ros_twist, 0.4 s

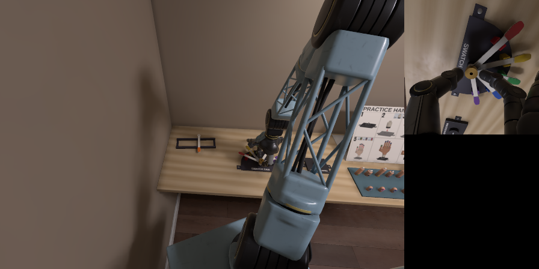R 454 -297 63, 0 0 -100, 99 -15 0, 30, tips 0 -28 176, 30 124 157, 0 25 178, -30 125 157. Camera 15 177 869, 64 -22 -74, -32 -95 0

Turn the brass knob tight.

twist: {linear: {x: 0.001, y: 0.002, z: 0.000}, angular: {x: 0.01, y: 0.00, z: 2.16}}
gripper: {position: 0.029}
thumb: {thumb_x: 0.000, thumb_y: 0.000, thumb_z: 0.000}
index: {index_x: 0.000, index_y: 0.000, index_z: 0.000}
middle: {middle_x: 0.000, middle_y: 0.000, middle_z: 0.000}
ring: {ring_x: 0.000, ring_y: 0.000, ring_z: 0.000}
